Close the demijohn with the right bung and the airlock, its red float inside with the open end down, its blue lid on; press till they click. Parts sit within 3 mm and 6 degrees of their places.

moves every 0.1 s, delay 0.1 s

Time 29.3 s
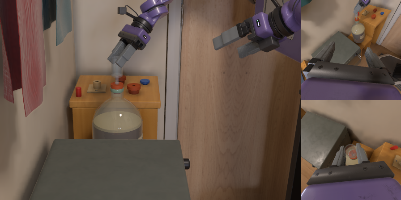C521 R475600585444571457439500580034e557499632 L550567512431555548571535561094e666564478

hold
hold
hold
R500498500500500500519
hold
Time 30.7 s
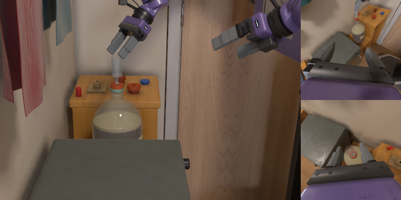C521 R476593587444571457440500580053e559494638 L549567512431555548571535561094e666563478

R481495553500506500500
R474519555500508500500
R471532552500509500495
R469540547500510500500
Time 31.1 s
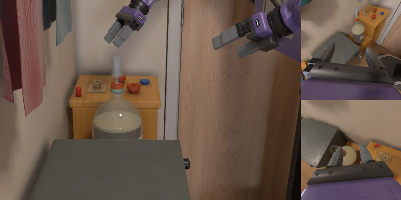C521 R470589606441571461446500584045e558491653 L549567513431555548571535561094e666563478

R469544543500511500500
R467547540500511500500
R466549537500511500497
R464550532500510500500
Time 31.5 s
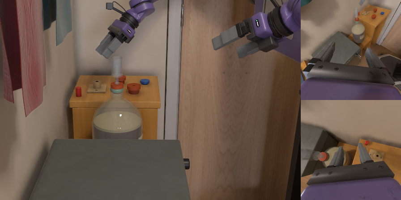C521 R460604620437571469456501590042e550499647 L549567513431555548571535561094e666563478

R463550528501509501500
R464547522501507501500
R466542517500505501500
R473532510
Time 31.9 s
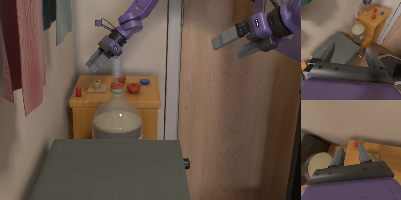C521 R448620630434571475465500594042e540514646 L549567513431555548571535561094e666563478

R480522505500502500500
R488512502
R492506500
R496503500
